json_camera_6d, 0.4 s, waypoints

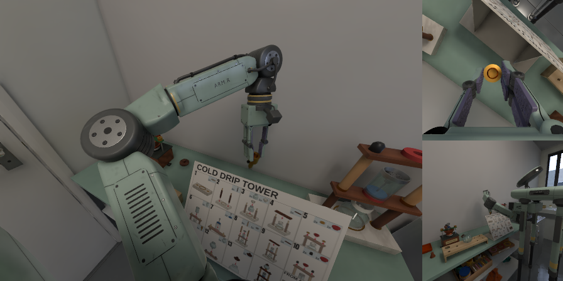R 138 36 441, 4 93 37, -98 12 -18, 30. Base. Camera 1347, 0 -82 -58
{"arm": {"position": [0.138, 0.036, 0.441], "rotation": [0.208, 0.349, -0.914, -0.977, 0.116, -0.178], "gripper": 0.030}, "base": [0.000, 0.000, 0.000]}

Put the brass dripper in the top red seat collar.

{"arm": {"position": [0.221, 0.011, 0.380], "rotation": [0.373, 0.252, -0.893, -0.920, 0.226, -0.321], "gripper": 0.017}, "base": [0.000, 0.000, 0.000]}
